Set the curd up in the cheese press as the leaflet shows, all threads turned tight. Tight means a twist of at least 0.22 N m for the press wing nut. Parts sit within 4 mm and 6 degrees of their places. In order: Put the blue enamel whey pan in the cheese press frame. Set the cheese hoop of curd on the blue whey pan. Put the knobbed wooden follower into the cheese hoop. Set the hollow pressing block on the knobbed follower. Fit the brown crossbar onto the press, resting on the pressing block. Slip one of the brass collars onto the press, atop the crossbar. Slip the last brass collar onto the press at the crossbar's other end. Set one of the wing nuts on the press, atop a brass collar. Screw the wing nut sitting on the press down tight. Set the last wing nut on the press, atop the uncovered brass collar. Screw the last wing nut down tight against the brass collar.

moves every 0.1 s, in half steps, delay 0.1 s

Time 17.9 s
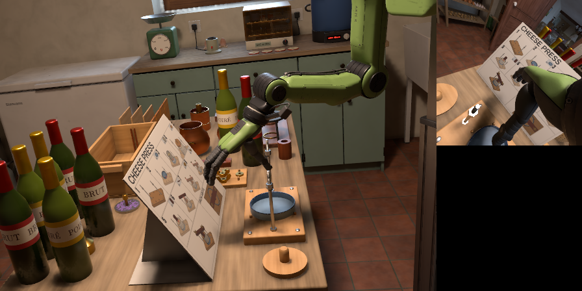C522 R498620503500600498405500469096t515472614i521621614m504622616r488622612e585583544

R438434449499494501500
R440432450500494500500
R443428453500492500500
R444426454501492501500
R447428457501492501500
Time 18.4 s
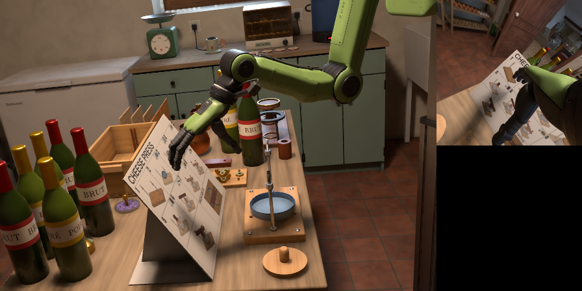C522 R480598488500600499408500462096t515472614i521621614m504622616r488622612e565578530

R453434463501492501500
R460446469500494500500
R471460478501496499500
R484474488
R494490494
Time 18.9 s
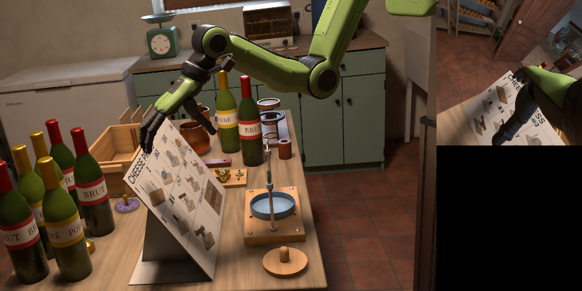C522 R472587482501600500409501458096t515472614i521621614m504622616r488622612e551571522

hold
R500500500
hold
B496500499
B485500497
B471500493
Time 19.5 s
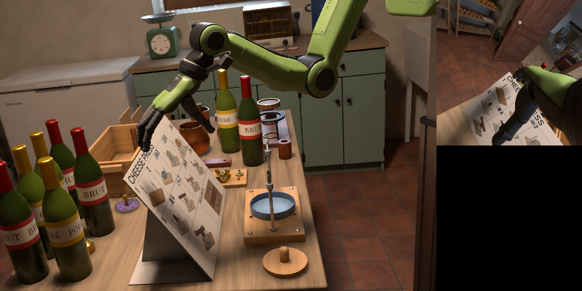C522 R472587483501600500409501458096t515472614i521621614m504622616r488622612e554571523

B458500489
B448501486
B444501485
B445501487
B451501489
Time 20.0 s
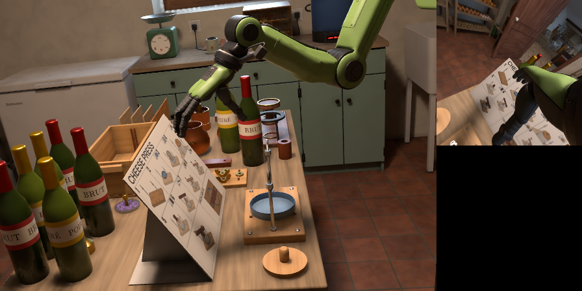C522 R498587502500600500407500463096t515472614i521621614m504622616r488622612e580571538

B461500491
B475500494
B489500496
B499500491
B502500480
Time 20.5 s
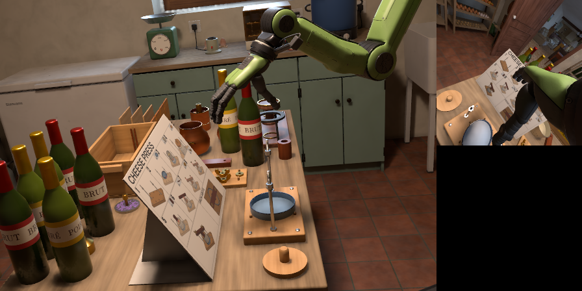C522 R509587510500600500406500466096t515472614i521621614m504622616r488622612e591571544

R497502500 B501500465
R504498504 B500500452
R506496506 B499500441
R503498503 B499500434
B500500430
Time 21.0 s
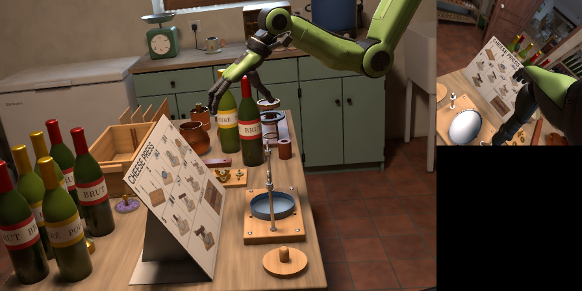C522 R509587540500600500401500484096t515472614i521621614m504622616r488622612e596571557

R499502499 B501500428
B500500428
B500500432
B500500439
B500500449
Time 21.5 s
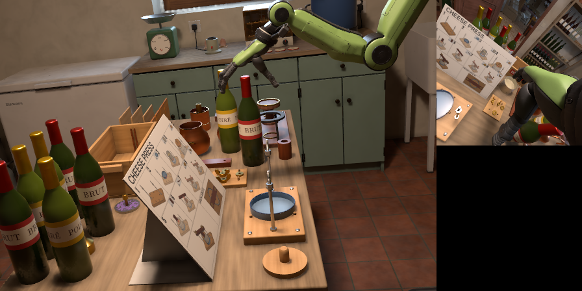C522 R517587576500600500400500508096t515472614i521621614m504622616r488622612e607571573

B500500460
B500500474
R499500499 B500500489
R497500497 B505500498
B516500501
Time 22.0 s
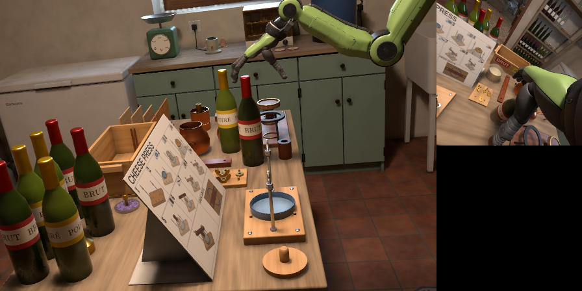C522 R523587591500600500402500519096t515472614i521621614m504622616r488622612e610571578

B529500501
R492504503 B541500500
B550500500
B557500500
B561500500
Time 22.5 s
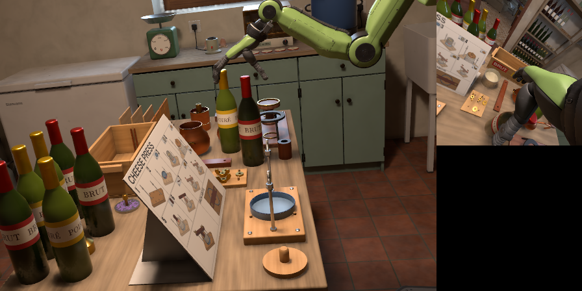C522 R503587595500600500402500519096t515472614i521621614m504622616r488622612e588571582

B563500500
B560500500
B555500499
B547500499
B538500500
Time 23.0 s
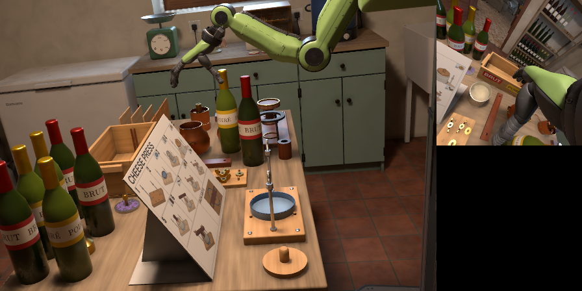C522 R470587602501600500402501519096t515472614i521621614m504622616r488622612e557571588

B526500500
B514500500
hold
hold
hold
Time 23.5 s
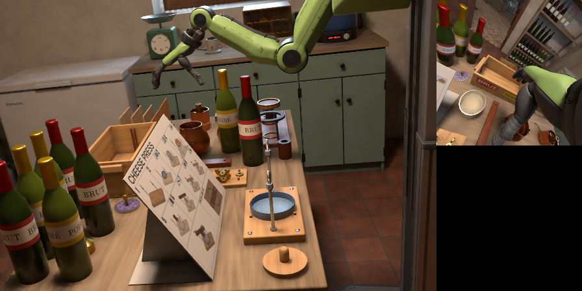C522 R462587603500600500402500519096t515472614i521621614m504622616r488622612e550571590

hold
hold
R489522495499498499500
R483546486499496499500
R478566479499492499500
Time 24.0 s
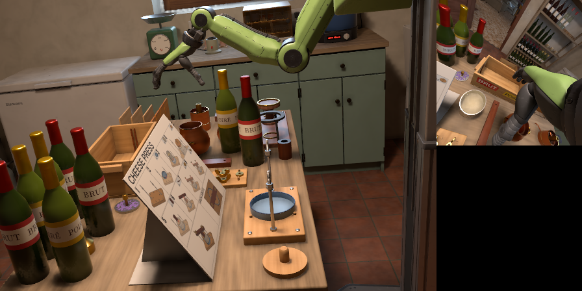C522 R460590603501600499402501518096t515472614i521621614m504622616r488622612e550571589

R473580474499492499500
R470588471499492499500
R473590471500490500500
R477590469501490501500
R481588468500492503500
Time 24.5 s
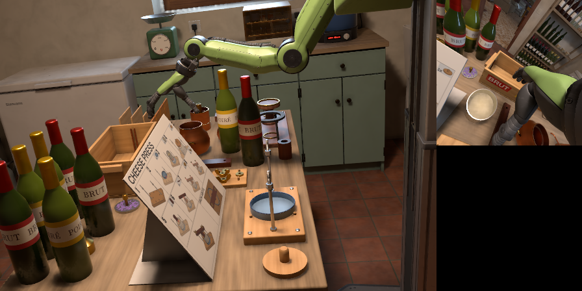C522 R452616595503600499400503509096t515472614i521621614m504622616r488622612e548570585

R487582473500494503500
R491570480501496504500
R496554487501496504500
R500538494
R501518499
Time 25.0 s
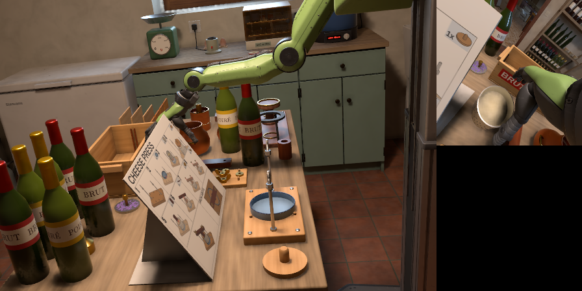C522 R450632590500600500400500504096t515472614i521621614m504622616r488622612e545569583

hold
R500500500
hold
hold
R497514489500496500500t500504502i500498502m500495503r500495503
R497532480t500505503i500497503
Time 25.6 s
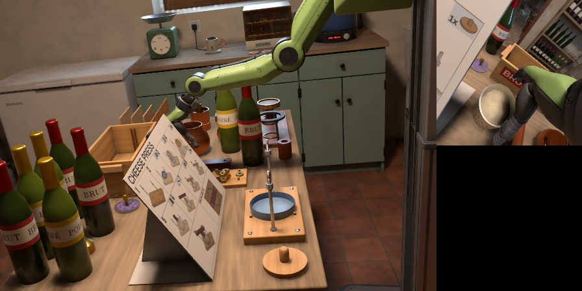C522 R450635589500600500400500504096t515473614i521620615m504621617r488621613e545568583

R497540486i500496503
R499540496i500499500m500499500
R499532499t500506502i500497501m500498500
R500524500t500500501i500499501m500500501
R500518500t500502501i500497502m500499501
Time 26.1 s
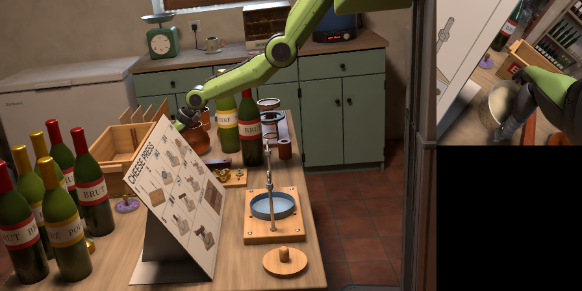C522 R449645587500600500400500503096t515479618i521616618m504616619r488617615e539565584

R503514500t500496499i500500501m500500501
R500510500t500498499
R500508500500500500500t500498499
hold
R500502500
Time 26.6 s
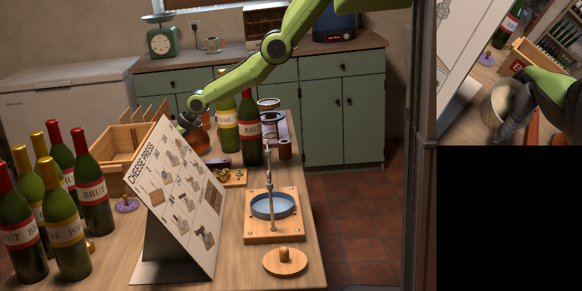C522 R450647587500600500400500503096t515478617i521616618m504616620r488617615e537563584

hold
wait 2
Rt500505503i500493504m500495503r500495503
hold
Ri500493504m500495503r500495503
Rt500498499i500498501m500495503r500496503
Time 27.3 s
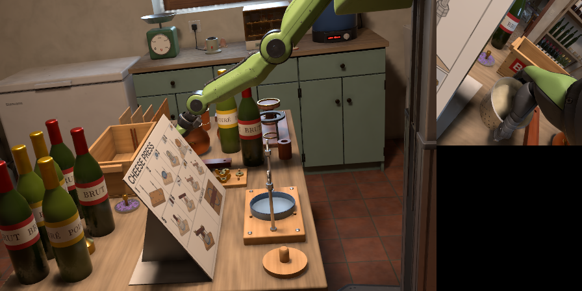C522 R450647587500600500400500503096t515480619i521612621m504611623r488612618e537563584

Rm500495502r500496503
Rm500494502r500495502
Ri500499500m500495501r500494501
Rm500495500r500494501
Rt500508503i500494502m500498500
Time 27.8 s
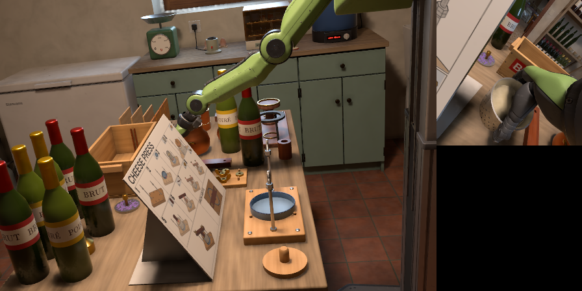C522 R450647587500600500400500503096t515478618i521611621m504605625r488604621e537563584

Rt500519506i500488504m500495501
Rt500530506i499482505m500491501
Rt500529505i499481505m500487501
Ri499479505m500485501r500494501
hold
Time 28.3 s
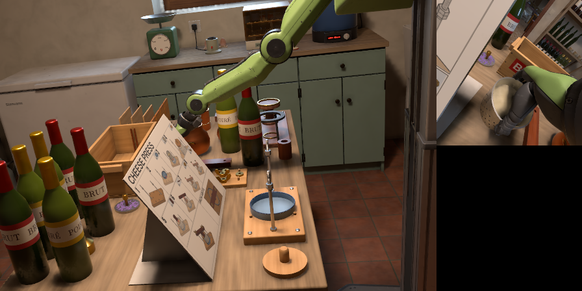C522 R449647587501600500400501503096t515487621i521610622m504607625r488604622e537562584

Rt499524503
hold
hold
hold
R503498500t497522503m501483502
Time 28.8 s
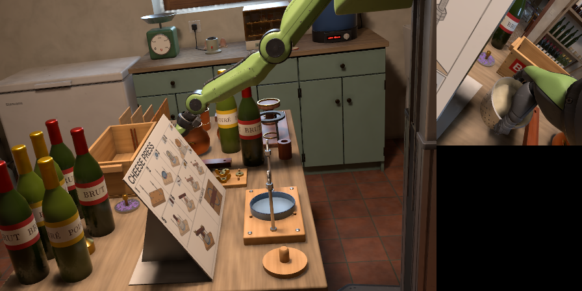C522 R449647587501600500400501503096t516488622i521610622m504607625r487603622e536562584

R503492500
R500486500
R497478500
R497474500t495522502r501493501
R496466501
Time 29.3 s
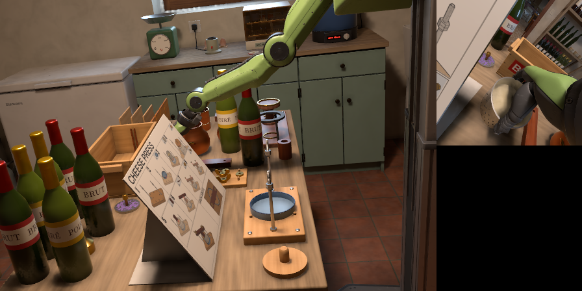C522 R450644587501600500400501503096t516488622i522609622m504608625r487604622e540565584

R495446514500502500500
R492428531500506500500
R492422548500510500500t494521502m501481501r502492502
R494420558500514500500
R497416564501516501500
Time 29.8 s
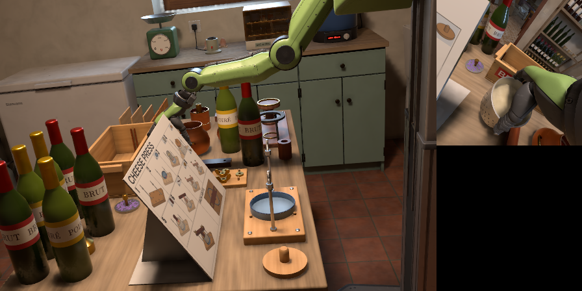C522 R448627596501600499401501510096t516487622i522610621m504608625r488605622e544568586

R500416564501516501500t493520502i498477506
R504416562501518501500
R507416559500518500500
R509422554500516500500
R511432547501514501500
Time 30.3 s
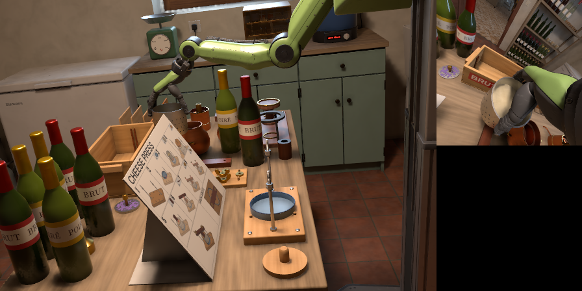C522 R450604614500600499404501527096t514487622i522611621m504608626r488605622e544567595

R510446535501512501500
R507462524500508500500t494519502i498476506
R506478511
hold
hold
